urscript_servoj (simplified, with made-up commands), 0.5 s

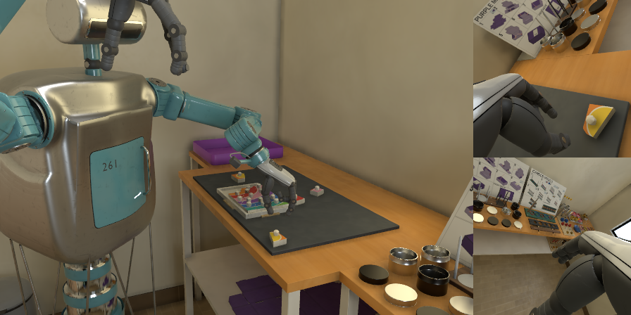R joints 123 53 -55 93 83 -115 36, 468 -322 474, 0 0 -100, 100 0 0, 96, tips 15 -12 123, 21 106 124, 4 106 125. L joints 74 45 -76 122 36 -93 85, 497 185 80, 0 0 -100, -97 -24 0, 17, tips 15 -25 124, 15 -69 126, 6 -44 74. Torso joints 270. Base. Camera 810 -779 496, -40 88 -26, 91 41 0
right: servoj([2.1477, 0.9169, -0.9610, 1.6243, 1.4448, -2.0029, 0.6364])
right: rq_move(0)
right: set_thumb([0.015, -0.012, 0.123])
right: set_index([0.021, 0.106, 0.124])
right: set_middle([0.004, 0.106, 0.125])
left: servoj([1.2904, 0.7881, -1.3281, 2.1347, 0.6264, -1.6261, 1.4869])
left: rq_move(210)
left: set_thumb([0.015, -0.025, 0.124])
left: set_index([0.015, -0.069, 0.126])
left: set_middle([0.006, -0.044, 0.074])
set_torso([0.270])
set_base([0.000, 0.000, 0.0000])

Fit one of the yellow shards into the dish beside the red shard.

right: servoj([2.1484, 0.9166, -0.9604, 1.6228, 1.4454, -2.0031, 0.6361])
left: servoj([1.2876, 0.6377, -1.3811, 2.0356, 0.5741, -1.6870, 1.5866])
left: rq_move(211)
